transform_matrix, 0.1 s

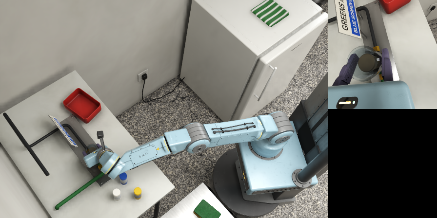R 831 -6 112, 35 -71 -61, -90 -44 0, 54. Base. Camera 707 643 1583, -11 -48 -87, -99 13 5
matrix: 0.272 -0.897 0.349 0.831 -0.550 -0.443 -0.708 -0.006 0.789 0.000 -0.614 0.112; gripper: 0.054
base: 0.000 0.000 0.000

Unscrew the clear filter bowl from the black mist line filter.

matrix: 0.342 -0.830 0.440 0.835 -0.510 -0.557 -0.655 -0.009 0.789 0.000 -0.614 0.112; gripper: 0.044
